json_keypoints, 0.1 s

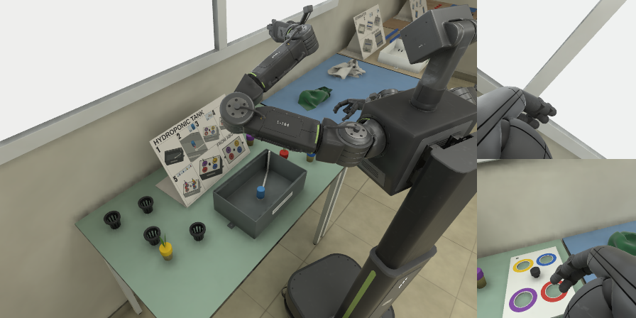R 446 -140 202, 11 76 -65, 99 -14 0, 54, tips 12 6 105, 20 72 105, 5 72 105, -8 34 56, -18 33 50. L 540 126 594, 66 -74 -14, -74 -67 7, 81, tips 13 10 103, 18 -89 104, 3 -89 105, -11 -90 102, -24 -88 86. Base. Camera -344 741 947, 66 -32 -68, -44 -90 0
{"right": {"points": [433.6, -230.6, 279.1, 409.8, -134.9, 201.5, 482.9, -145.0, 201.6], "thumb": [12.5, 5.7, 104.8], "index": [19.9, 72.3, 105.2], "middle": [4.9, 72.0, 105.5], "ring": [-8.4, 34.0, 55.7], "little": [-18.0, 33.1, 50.2]}, "left": {"points": [460.5, 214.8, 610.3, 502.9, 92.5, 597.3, 576.9, 160.3, 590.5], "thumb": [12.6, 10.3, 103.3], "index": [17.8, -89.0, 104.3], "middle": [3.3, -89.5, 105.3], "ring": [-10.6, -90.1, 102.1], "little": [-23.7, -87.9, 85.7]}, "base": [0.0, 0.0, 0.000]}

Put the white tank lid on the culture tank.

{"right": {"points": [430.1, -230.9, 280.4, 406.6, -135.2, 202.7, 479.6, -145.4, 203.0], "thumb": [12.5, 5.8, 104.9], "index": [20.1, 72.1, 105.6], "middle": [4.9, 72.1, 105.5], "little": [-17.8, 33.2, 50.2]}, "left": {"points": [456.1, 214.6, 611.6, 498.6, 92.3, 598.8, 572.7, 160.1, 592.3]}}
